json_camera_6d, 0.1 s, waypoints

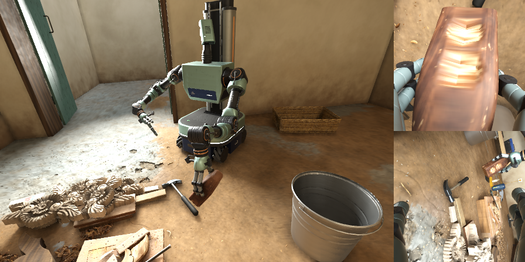R -303 -18 1321, 63 63 -46, -7 -54 -84, 126, tips 0 -75 146, 12 74 147, -12 74 147. L 37 239 815, 12 96 25, 54 -28 79, 77, tips 0 48 146, 12 -45 147, -12 -45 147. Camera 805, -5 -90 -44
{"right": {"position": [-0.303, -0.018, 1.321], "rotation": [0.773, -0.560, 0.299, -0.068, -0.541, -0.838], "gripper": 0.126, "thumb": [0.000, -0.075, 0.146], "index": [0.012, 0.074, 0.147], "middle": [-0.012, 0.074, 0.147]}, "left": {"position": [0.037, 0.239, 0.815], "rotation": [-0.832, -0.035, 0.554, 0.541, -0.275, 0.795], "gripper": 0.077, "thumb": [0.000, 0.048, 0.146], "index": [0.012, -0.045, 0.147], "middle": [-0.012, -0.045, 0.147]}}

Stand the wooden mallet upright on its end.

{"right": {"position": [-0.304, -0.018, 1.321], "rotation": [0.773, -0.560, 0.299, -0.068, -0.542, -0.838], "gripper": 0.126, "thumb": [0.000, -0.075, 0.146], "index": [0.012, 0.074, 0.147], "middle": [-0.012, 0.074, 0.147]}, "left": {"position": [0.050, 0.238, 0.809], "rotation": [-0.792, 0.016, 0.611, 0.586, -0.265, 0.766], "gripper": 0.063, "thumb": [0.000, 0.020, 0.141], "index": [0.012, -0.022, 0.144], "middle": [-0.012, -0.022, 0.144]}}
